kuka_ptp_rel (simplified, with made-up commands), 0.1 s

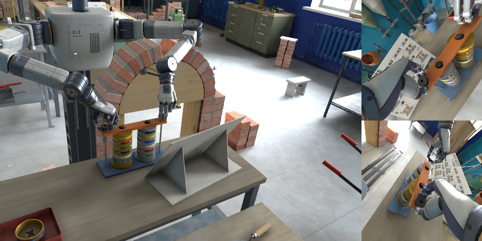R joints 95 36 -108 93 117 -44 -41, 540 -58 218, 0 -1 -100, 9 100 -1, 26, tips 16 25 124, 23 66 125, 6 66 125, -10 43 56, -22 42 51. L joints 102 57 -116 115 60 -44 49, 540 201 217, -1 1 -100, -92 39 1, 26, tips 16 -26 124, 24 -67 126, 6 -66 125, -10 -43 56, -22 -42 51. Torso joints 839. Base. Camera 1554 -395 856, -72 50 -49, 52 85 10

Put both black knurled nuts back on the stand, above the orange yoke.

R: PTP_REL {A1 3.93, A2 -0.82, A3 -5.06, A4 2.07, A5 -2.69, A6 4.58, A7 8.68}
R: GRIP(11.0)
L: PTP_REL {A1 0.52, A2 0.17, A3 -0.43, A4 -1.50, A5 6.94, A6 1.87, A7 -10.45}
L: GRIP(11.0)
SET_torso({t1 -1.6})
